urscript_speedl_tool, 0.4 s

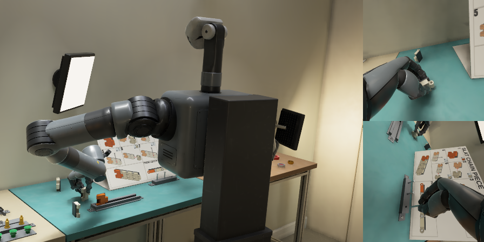R -8 570 1934, -5 93 37, -99 1 -17, 0, tips 17 39 123, 24 53 124, 6 55 125, -13 41 60. L -357 620 1639, 16 94 31, 89 0 -45, 13, tips 17 -32 123, 25 -62 124, 6 -61 124, -13 -40 64. Camera 1504, 1 19 98, 100 -6 0

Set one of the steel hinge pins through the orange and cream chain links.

speedl(in_tool([0.000, 0.000, 0.000, 0.00, 0.00, 0.00]), a=5) # right
rq_move(255) # right
set_thumb([0.000, 0.000, 0.000]) # right
set_index([0.000, 0.000, 0.000]) # right
set_middle([0.000, 0.000, 0.000]) # right
set_ring([0.000, 0.000, 0.000]) # right
speedl(in_tool([0.057, 0.048, -0.120, 0.22, -0.17, 0.26]), a=5) # left
rq_move(254) # left
set_thumb([0.000, 0.000, 0.000]) # left
set_index([0.000, 0.000, 0.000]) # left
set_middle([0.000, 0.000, 0.000]) # left
set_ring([0.000, 0.000, -0.010]) # left
